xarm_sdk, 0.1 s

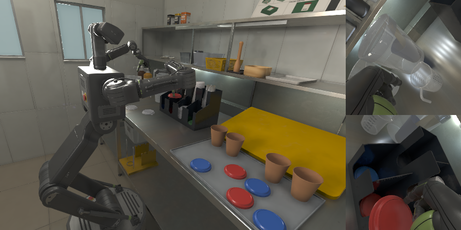R 520 24 195, 10 -13 -99, 75 67 -1, 51, tips 14 2 125, 16 92 125, 6 44 66, -10 41 59, -22 40 54. L 487 452 296, 3 17 -99, -100 9 -1, 69, tips 15 12 123, 15 -101 125, 6 -43 74, -9 -41 66, -21 -39 59. Base. Camera -211 -995 512, 54 76 -36, 83 -56 6
right.set_servo_cartesian([520.3, 23.6, 194.9, -179.4, 9.5, 131.9])
right.set_gripper_position(452)
right.move_thumb(14.3, 1.7, 124.6)
right.move_index(15.6, 91.6, 125.4)
right.move_middle(6.4, 43.8, 66.4)
right.move_ring(-9.7, 41.3, 59.3)
right.move_little(-21.8, 40.3, 53.6)
left.set_servo_cartesian([487.2, 451.9, 296.3, -179.4, 9.8, -95.1])
left.set_gripper_position(610)
left.move_thumb(15.2, 11.8, 123.1)
left.move_index(15.1, -100.8, 125.2)
left.move_middle(6.0, -43.4, 73.9)
left.move_ring(-9.4, -40.5, 65.7)
left.move_little(-21.3, -38.9, 59.2)
base.move(0.0, 0.0, 0.0)

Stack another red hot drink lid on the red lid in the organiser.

right.set_servo_cartesian([553.2, 57.7, 199.7, -179.9, 9.6, 131.9])
right.set_gripper_position(323)
right.move_thumb(14.3, 7.4, 125.1)
right.move_index(15.8, 86.3, 125.8)
right.move_middle(6.3, 43.7, 67.0)
right.move_ring(-9.8, 41.4, 59.2)
right.move_little(-21.3, 40.4, 54.3)
left.set_servo_cartesian([487.3, 451.5, 296.6, -179.4, 9.8, -95.1])
left.set_gripper_position(611)
left.move_thumb(15.1, 12.0, 123.5)
left.move_index(15.0, -105.0, 123.5)
left.move_middle(6.0, -43.7, 73.7)
left.move_ring(-9.5, -39.8, 65.2)
left.move_little(-20.7, -39.1, 58.7)
base.move(0.0, 0.1, 0.0)
